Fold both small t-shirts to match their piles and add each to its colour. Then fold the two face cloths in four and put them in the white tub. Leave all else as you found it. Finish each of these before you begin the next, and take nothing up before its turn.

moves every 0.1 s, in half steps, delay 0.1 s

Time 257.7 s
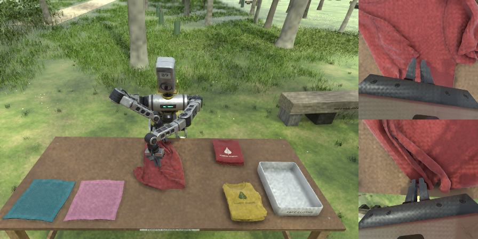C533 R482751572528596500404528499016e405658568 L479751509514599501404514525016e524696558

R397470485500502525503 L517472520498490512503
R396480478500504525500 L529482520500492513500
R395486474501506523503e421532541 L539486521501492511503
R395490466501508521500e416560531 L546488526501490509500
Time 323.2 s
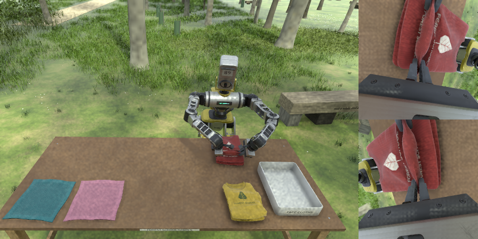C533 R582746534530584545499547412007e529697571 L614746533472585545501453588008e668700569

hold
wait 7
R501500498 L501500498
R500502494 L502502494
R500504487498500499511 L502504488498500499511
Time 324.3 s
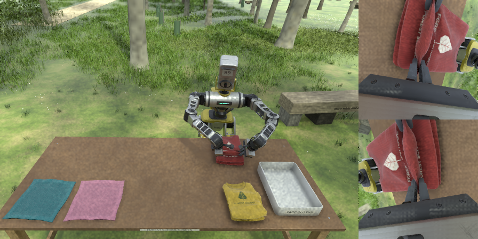C533 R582746533530585544499547412007e530697571 L614746532472585545501453588008e668700569

R500502481494500500500 L500502481494500500500
R501498477487500500513 L499498479487500500512
R502494475481500500500 L500494475481500500500
R499490472477500499500 L503492472479500501500
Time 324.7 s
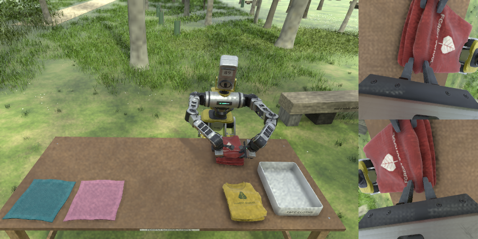C533 R582746529530587539499541409026e531696571 L614746529472587540501459591026e667699569

R499488470477500499500 L503488472479500501500
R499486470479500499500 L503484472479500499500
R499482472481500500500 L503482472481500500500
R497480476485500501500 L502480475483500501500
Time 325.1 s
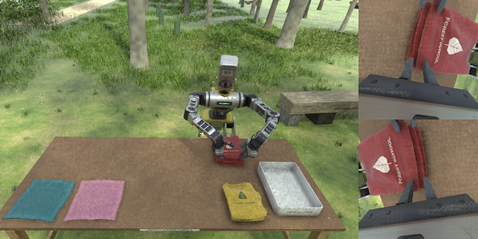C533 R582744523530592524499526403026e529693572 L614744523471592526502474596026e669696569

R497476482487500500500 L502476482487498500500
R497474489487500500500e490474505 L502474488489498501500
R496472494489500501500 L502472494489500501500
R494470498491500501500 L503470499490500499500
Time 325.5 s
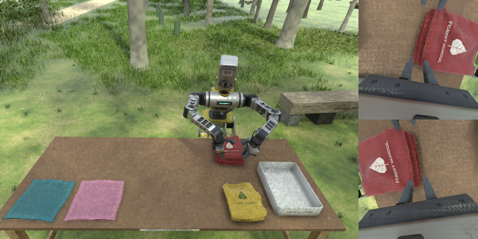C533 R581739520529594515499516401026e527688573 L614739519470594516501483599026e671693570

R494470500492500499500 L504472499492500499500
R496470501492500499500 L504472499492500499500
R496472501494500500500 L506470502494500500500
R493472502494500500500 L506470502494500500500
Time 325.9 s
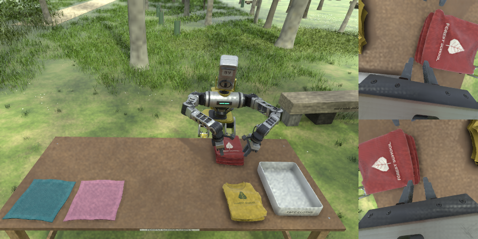C533 R580732520529595510499510401026e524685575 L615732519471595510501490599026e674689571

R493472502 L508470502
R495472503496500499500 L508472502497500501500
R497478503 L506478502
R495486503 L503486503
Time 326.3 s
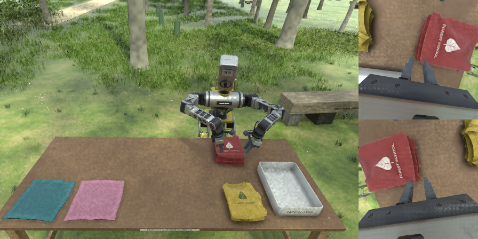C533 R578726520530595506499507400026e522682576 L617726519470595507501493600026e676687572

R497492501 L502494501
L500498500
hold
hold
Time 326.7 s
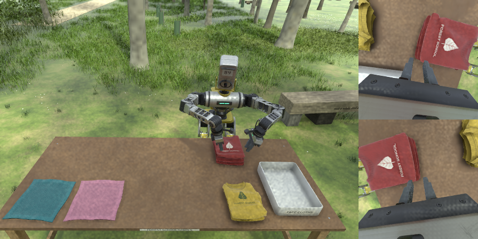C533 R578725520530595506499507400026e521681576 L617725520470595508501492600026e676687572

L500500500498500499500
hold
B499500498
B498500494
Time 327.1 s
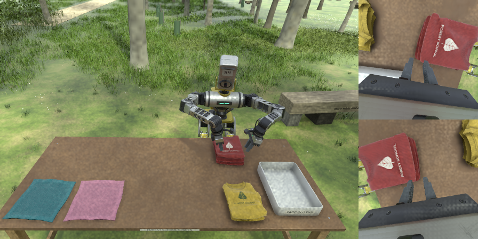C533 R578725520530595506499507400026e521681576 L617725520471595507501493600026e676686572

B497500487
B495500479
B493500472
B492500465
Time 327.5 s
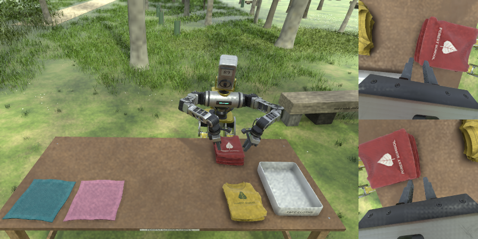C533 R572725523530595505494507400026e517681583 L611725520471595508506493600026e671686570

L498500499 B490501458
R498500499 B489501452
B487501446
R497500501 B486500441
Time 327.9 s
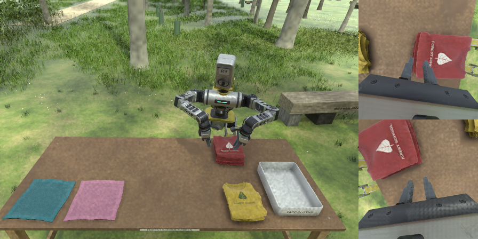C533 R553725533530595500479507402026e508681599 L591725525473595513521493598026e659686565

L497500501 B485500435
B484501431
L500500500500502500500 B483502427
B482502423
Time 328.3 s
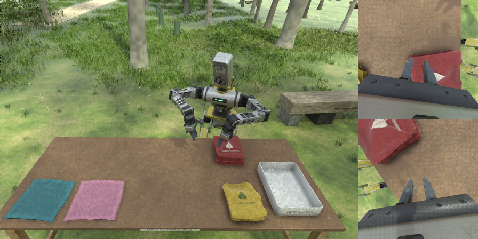C533 R530725552530595494460507409026e499681625 L565725536476595518540493591026e640686562

L500500500 B481501420
R497500501500502500500 L497500501 B481501418
B481501416
B480502415
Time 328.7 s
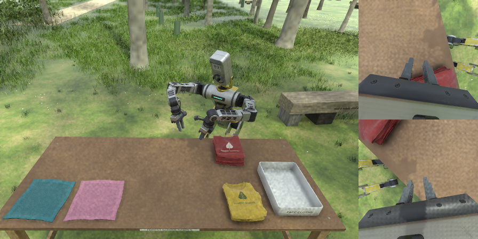C533 R510725576528595488441507419026e496681658 L542725553480595523559493580026e617686563

B480502414
B480502414
B480501415
B480501416
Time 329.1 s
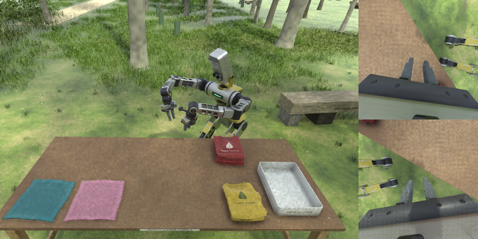C533 R492725613523595480421507440026e501681692 L516725582488595527579493560026e594686569

B481501418
R501500498 B482502420
R501500498 B482502424
B483501428
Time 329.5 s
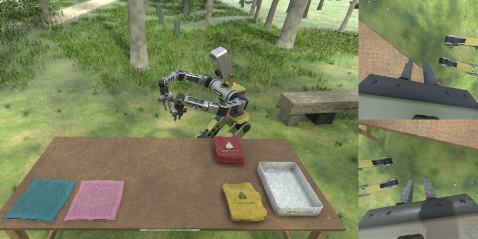C533 R487725643519595476410507458026e514681722 L503725608494595529590493543026e575686580

B484501432
B486501436
R501500498 L501500498 B487501441
B488500447
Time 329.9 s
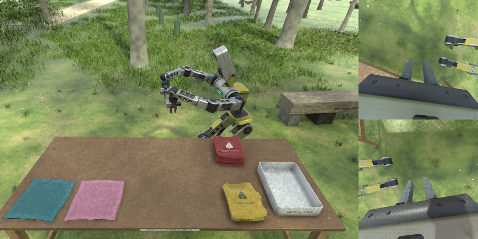C533 R487725672514595473403507476026e529681743 L497725634500595530597493524026e561686592

L501500498 B489500453
B490500460
B492501466
R501500498 L501500498 B494500473
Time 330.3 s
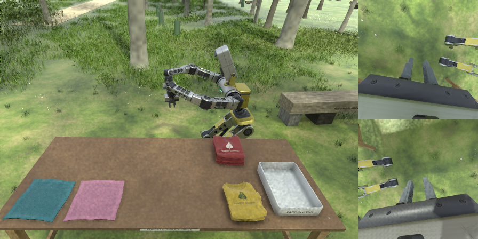C533 R491725691510595471401507489026e540681755 L495725652504595530599493511026e554686601

R501500498502498501500 B495500480
L500500500500498500500 B497500487
R499500497 L501500498
B502500499
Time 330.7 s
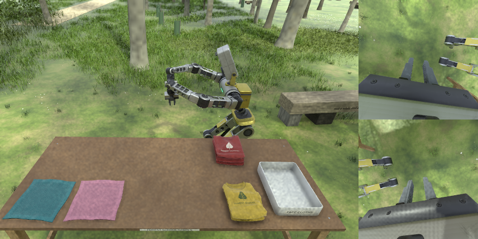C533 R493725698508595471400507494026e545681758 L495725659505595530600493506026e552686604

B506500501
B511500500
B516500500
R500500500 B522500500
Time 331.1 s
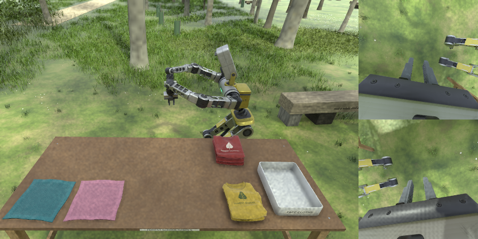C533 R490725697508595471400507494026e540681758 L492725658505595530600493506026e548686604

B526500500
B531500500
B535500500
B540500500
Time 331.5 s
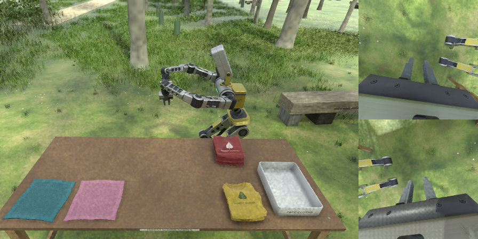C533 R478725697508595471400507494026e528681757 L481725658505595530600493506026e535686603

B544500500
B548500500
B551500500
B555500500
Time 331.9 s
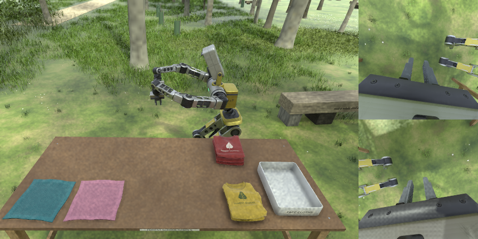C533 R459725696508595471400507494026e508681756 L461725657505595530600493506026e515686602

B559500500
B562500499
B564500499
B567500500
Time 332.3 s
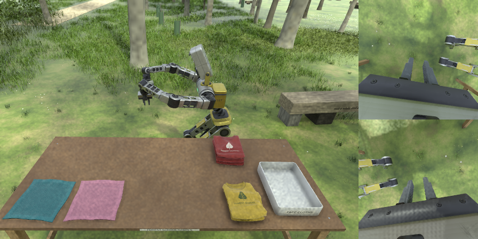C533 R433725695508595471400507494026e482681755 L436725656505595530600493506026e489686601

B569500500
B571500500
B573500500
B575500500
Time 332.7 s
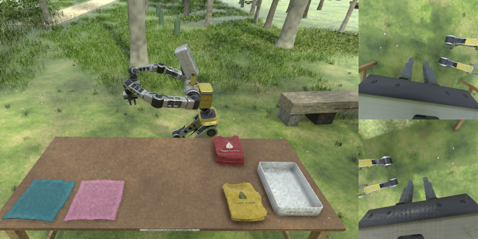C533 R404725694508595471400507494026e451681754 L406725655505595530600493506026e459686600

B576500500
B576500500
B576500500
B576500500
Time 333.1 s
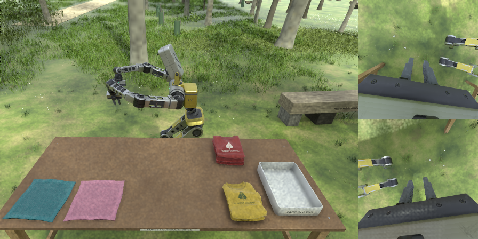C533 R371725692508595471400507494026e419681752 L374725653505595530600493506026e427686599

B576500500
B576500500
B575500500
B574500500
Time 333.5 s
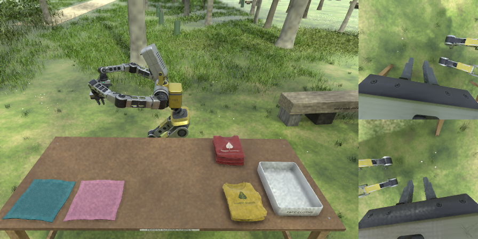C533 R339725691508595471400507494026e387681751 L341725652505595530600493506026e394686597

B572500500
B570500500
B568500500
B566500500
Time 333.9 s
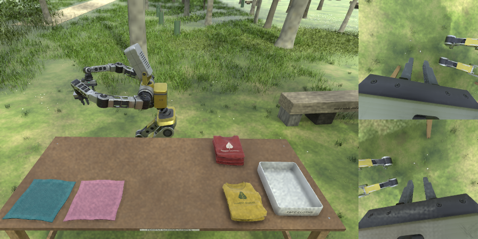C533 R308725689508595471400507494026e356681750 L311725650505595530600493506026e364686596

B563500500
B560500500
B557500500
B553500500
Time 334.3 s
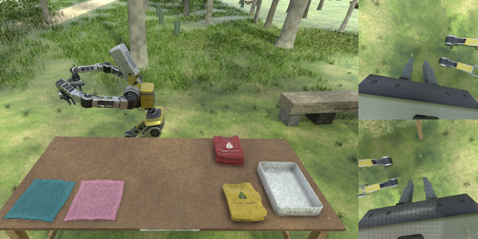C533 R282725688508595471400507494026e330681749 L284725649505595530600493506026e338686595

B549500500
B545500500
B542500499
B537500499
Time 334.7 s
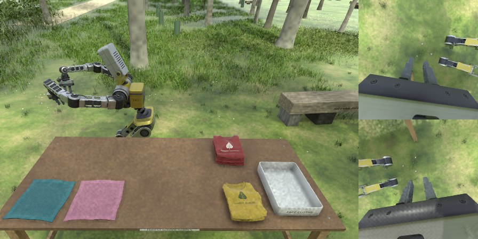C533 R259725687508595471400507494026e311681748 L261725648505595530600493506026e318686594

B533500500
B528500501
B523500500
B518500500
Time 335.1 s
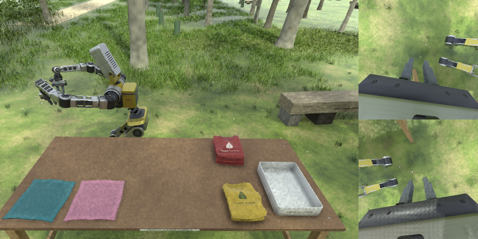C533 R247725687508595471400507494026e298681747 L249725648505595530600493506026e306686593

B514500500
B509500500
hold
B501500503
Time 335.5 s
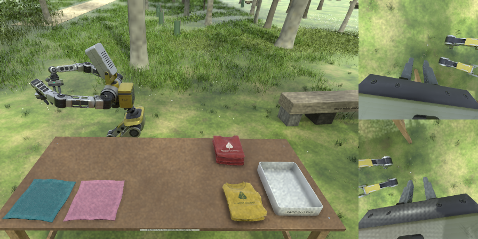C533 R242725687508595471400507494026e294681747 L245725648505595530600493506026e302686593

B501500509
B503500516
B504500523
B505500530
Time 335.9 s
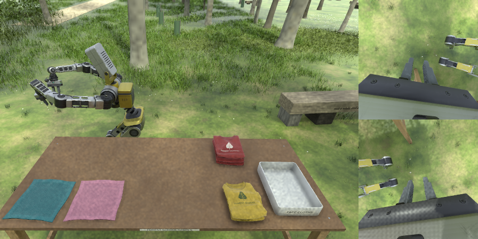C533 R241725681509595472401507490026e290681743 L245725642504595530599493510026e304686590

R501500498 L501500498 B506500536
B508500543
B509500549
B509500555
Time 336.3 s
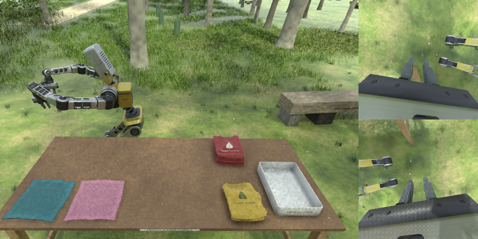C533 R239725666512595473402507480026e280681732 L247725628500595530598493521026e313686581

R501500498 B510501560
L501500498 B511501564
B512501569
B512501573
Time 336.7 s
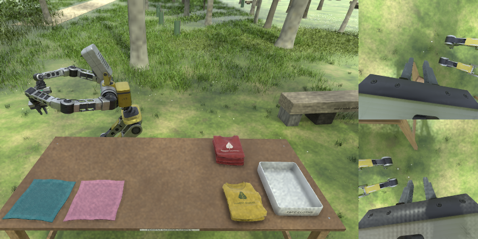C533 R239725640517595476408507462026e267681711 L254725604495595530592493538026e328687569

B513501577
B513501580
B514501582
R501500498 B514501584
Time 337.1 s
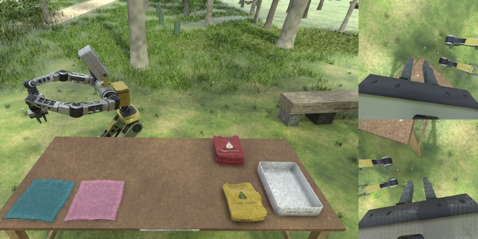C533 R247725604523595481421507440026e257681683 L271725573487595527579493561026e349687559

B514501585
B514501586
L502498501 B515501586
B515501586
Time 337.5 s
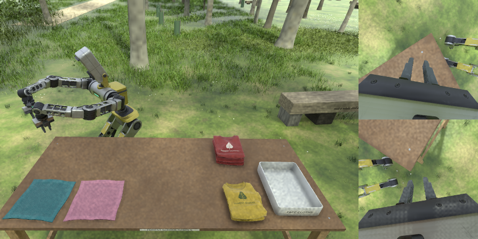C533 R262725576527595486436507423026e253681650 L292725551482595524564493577026e373687555

B514501585
L500500500 B514501584
B513501581
B513501578
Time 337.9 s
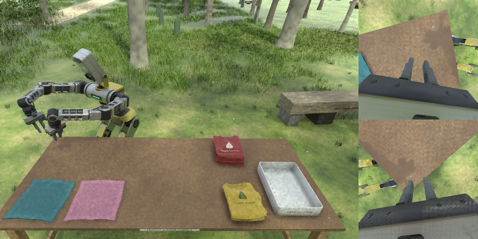C533 R285725549529595494457507410026e258681619 L320725532476595519543493590026e398686556

B513501575
B512501572
R498500499 B511501567
B510501562
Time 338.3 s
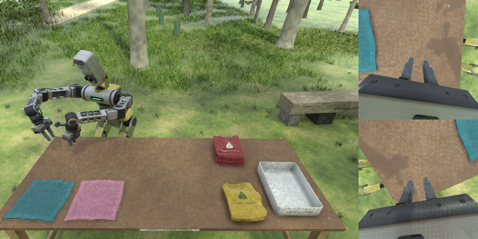C533 R310725530530595500478507403026e268681594 L348725522473595513522493597026e418687562

B510500557
B509500552
L498500499 B508500546
R499500502 B507501540
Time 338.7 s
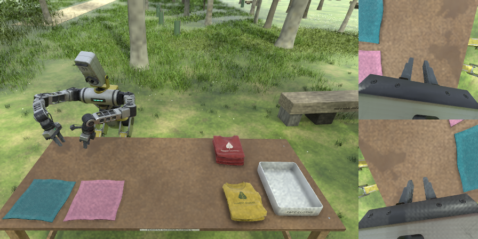C533 R333725519529595505496507400026e278681577 L372725518471595508504493600026e432686569

L497500501 B506500534
R498500499 B504500527
B503500520
B502500513
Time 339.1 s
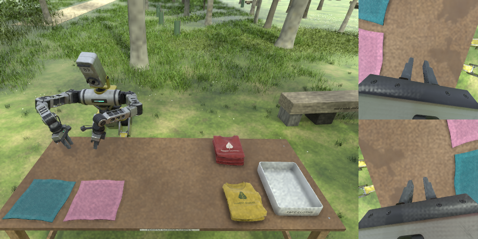C533 R343725516529595508504507400026e285681569 L382725518470595506496493600026e439686574

R497500501 L498500499
R497500501 B508500501
B522500500
B538500500
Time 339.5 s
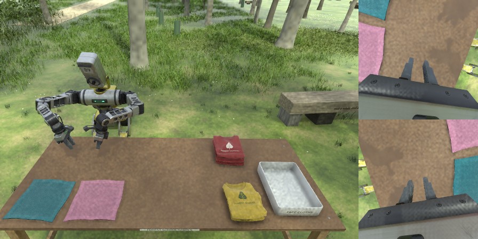C533 R346724513529595508505506400026e286681564 L384724515470595505495493600026e440686571

B548500500
B550500500
B544500500
B531500500
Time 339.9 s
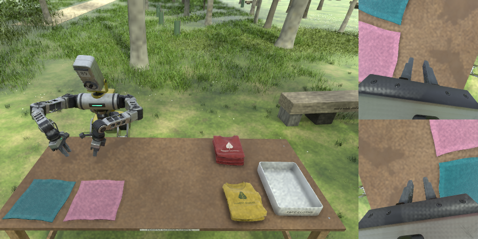C533 R346725492529595508505507400026e286681544 L385725494470595505495493600026e440686551

B513500500
hold
hold
hold
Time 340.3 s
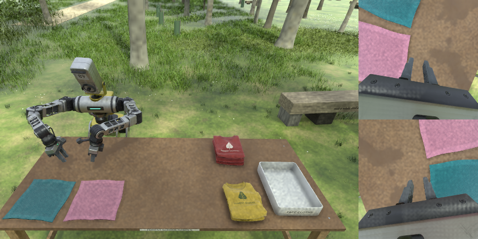C533 R347725489529595508505507400026e287681541 L385725491470595505495493600026e440686547

hold
hold
R514504496497500501500 L520504496498502499503
R528510492497502501504 L540510492496502499505
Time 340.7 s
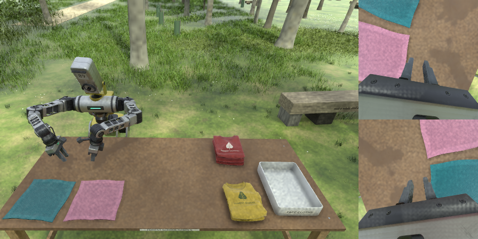C533 R347725489529595508505507400026e287681541 L386725491470595505495493600028e441687548

R544518489495504503500 L563518487495502496500
R549524485492504504504 L573526482493504496500
R552532481492502506500 L578532479493504496500
R551540479492502506500 L578538479492502493500
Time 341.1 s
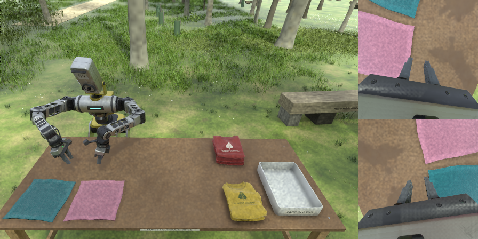C533 R356729486526596503503502400032e296683539 L399729488473596501497498600031e448689550

R547546478490502505500 L575544478492500493500
R544548476488502504500 L569550476490500492500
R540554475490502505500 L564556477490498492500
R533562475490502505500 L556562478490498492500
